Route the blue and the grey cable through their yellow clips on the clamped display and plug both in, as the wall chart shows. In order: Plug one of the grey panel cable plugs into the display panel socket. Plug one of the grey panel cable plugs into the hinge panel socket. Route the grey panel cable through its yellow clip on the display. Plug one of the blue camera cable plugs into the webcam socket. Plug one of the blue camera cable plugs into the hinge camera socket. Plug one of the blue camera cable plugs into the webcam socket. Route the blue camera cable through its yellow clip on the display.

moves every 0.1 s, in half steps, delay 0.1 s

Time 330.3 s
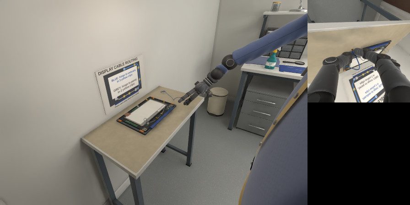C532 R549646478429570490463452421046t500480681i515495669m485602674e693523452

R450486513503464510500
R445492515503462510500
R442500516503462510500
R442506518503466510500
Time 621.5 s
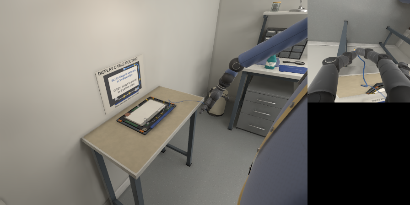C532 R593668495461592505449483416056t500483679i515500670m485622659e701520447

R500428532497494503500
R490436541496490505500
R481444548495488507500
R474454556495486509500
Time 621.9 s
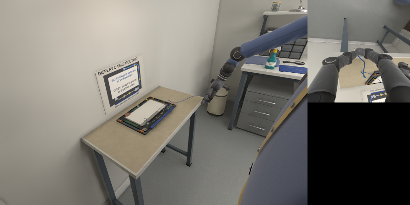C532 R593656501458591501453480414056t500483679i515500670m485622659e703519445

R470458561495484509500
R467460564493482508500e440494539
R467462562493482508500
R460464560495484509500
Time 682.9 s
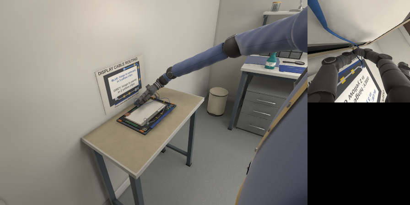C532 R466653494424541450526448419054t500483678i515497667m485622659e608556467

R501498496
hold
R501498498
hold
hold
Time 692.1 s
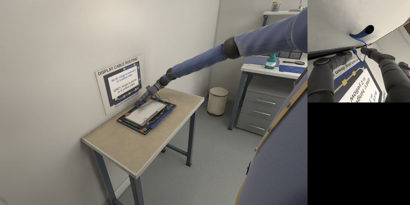C532 R466655494424541450526448419078t500469676i515516679m485622659e607557467

Rt500507500i500494498
Ri500495498
hold
Rt500501500
Ri500499500
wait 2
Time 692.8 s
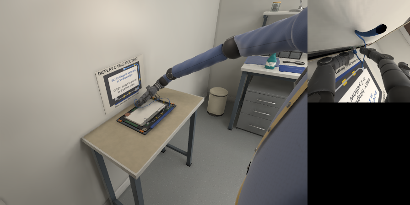C532 R466655494424541450526448419069t500476677i515511678m485622659e607557467

R503492499
R506488502
R510480506
R517476511
R524468516
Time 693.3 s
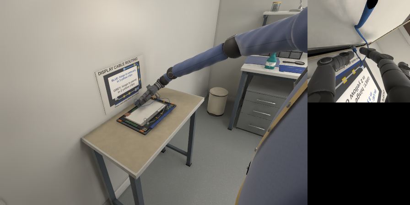C532 R467653495424541450526448419069t500476677i515511678m485622659e609556467

R530462518503500499500
R532458517507500492500
R533458515511498483500
R531460514515498478500
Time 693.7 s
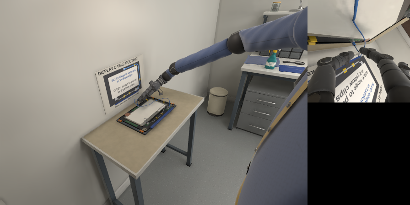C532 R473647499424543451524449417069t500476677i515511678m485622659e614550469

R530460516516498476500
R532462517516500476500
R531460514515500478500
R531460514518498477500
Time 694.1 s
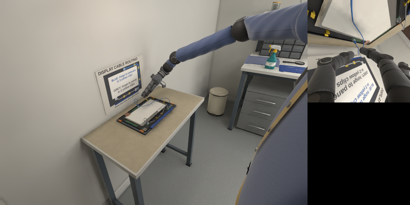C532 R480640503432559456517454413069t500476677i515511678m485622659e618535473

R529462513515498478500
R519474507510498485500
R506490500
hold
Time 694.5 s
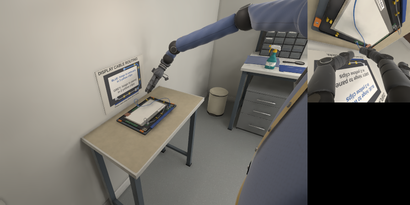C532 R486634506441571463512461408069t500476677i515511678m485622659e619522474

hold
hold
hold
R485510477497512492500
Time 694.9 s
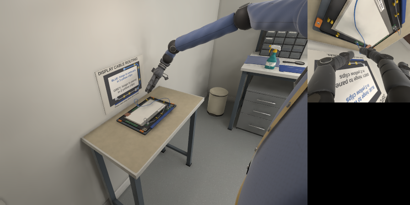C532 R486634506442572462512462408069t500476677i515511678m485622659e618522474

R469526458496524483500e478514500
R461534446495528481500
R460530448495528481500
R464532450493528480500
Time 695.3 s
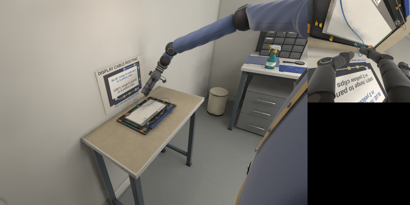C532 R481639500444576468496458409069t500476677i515511678m485622659e616524474

R465528452495526481500
R478518468496516488500
hold
hold
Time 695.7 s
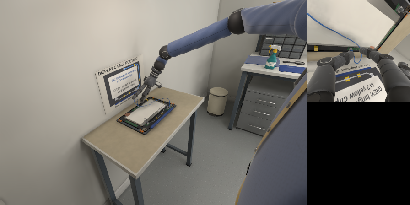C532 R474645492449582473475456413069t500476677i515511678m485622659e611527474

hold
Rt500496500i500495497m500488509
Rm500480514
Rt500497500m500481513
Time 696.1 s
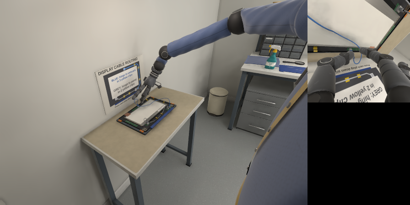C532 R474645491449582473475456414068t500475677i515510678m485621660e611527474

Rm500485509
Rm500491505
hold
Rm500497501
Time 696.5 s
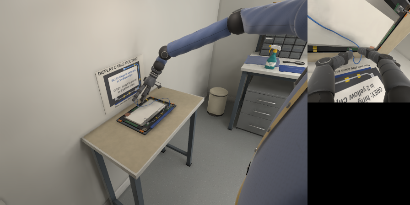C532 R474645491449582473475456414059t500472677i515506675m485600674e610527474

hold
hold
Rt500506500
hold
hold
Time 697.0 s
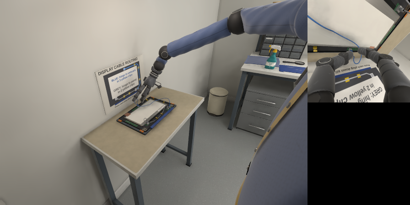C532 R474645491449582473475456414055t500475677i515506675m485597675e610527474

hold
hold
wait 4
R498504493512494496500
R497512486523486492500
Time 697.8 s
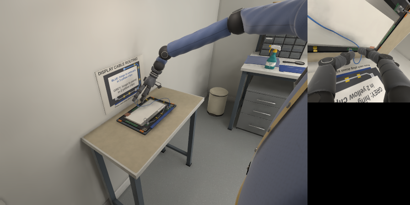C532 R474645491449582474475457413051t500478677i515506675m485597675e610527474

R493514480526484489500
R496516483527484487500e454478497
R494514483528484489500e454474497
R496512483526484489500e456482496
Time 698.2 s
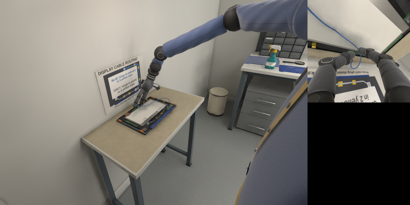C532 R473649489458589484484475404051t500478677i515506675m485597675e604523473

R498508489516490491500e470492495
R500502494
hold
R501498496500500500500
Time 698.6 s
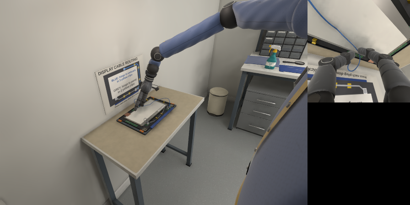C532 R473651488463592490489485402051t500478677i515506675m485597675e599520473

hold
hold
R499502497
R501508498
R501514496
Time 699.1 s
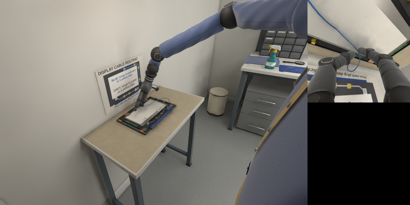C532 R473652487463592490489485402051t500478677i515506675m485597675e599520473

R501512496
R499512497
R499510497
R501506496
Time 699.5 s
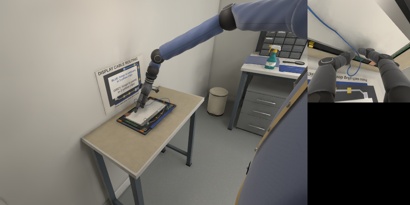C532 R473655488463592490489485402051t500478677i515506675m485597675e598522473

R501502496
Rt500498500
Rt500498501
Rt500497501
Rt500496502
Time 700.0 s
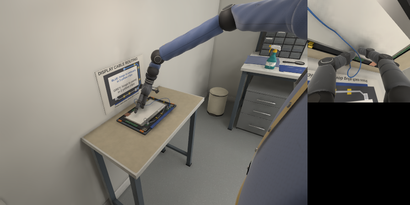C532 R473656488463592491489485402051t500479676i515506675m485597675e598522473

Rt500505501
Rt500515500
hold
Rt500511499
Rt500507499
Rt500508499
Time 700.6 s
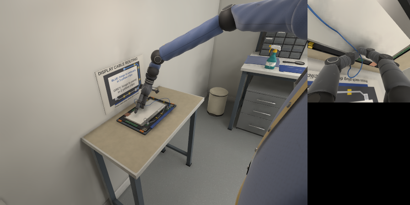C532 R473656488463592490489485402039t500491677i515507676m485597675e598523473

Rt500509499i500498499
Rt500509498i500497498
Ri500495497
Ri500492497
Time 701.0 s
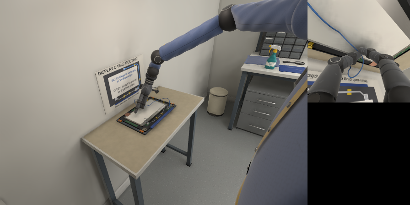C532 R473656488463592490489485402035t500496677i515509676m485597675e598523473

Ri500489496
Ri500487496
Ri500485495
Ri500484494
R501494498i500484493
R501490498
R501486498i500492496
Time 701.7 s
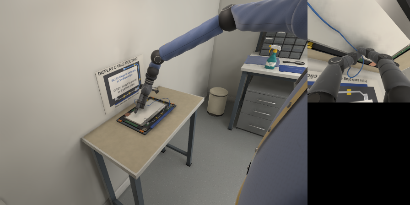C532 R473656487463592490489485402033t500496678i515505676m485597675e598523473

R501484498i500498498
R501482496i500500499
R500482496i500500499
hold
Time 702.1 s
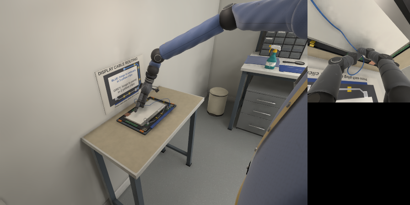C532 R473653487463592490489485402032t500497677i515507676m485597675e599521473

hold
Ri500499500
R501496498
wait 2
R500480506499504502500
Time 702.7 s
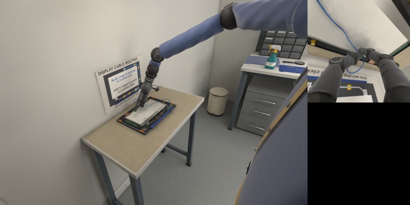C532 R473652487463592490489485402032t500498677i515508676m485597675e599521473

R501466515499508504500
R503458520499510504500
R505462521499510504500e517488500
R505464526499512504500
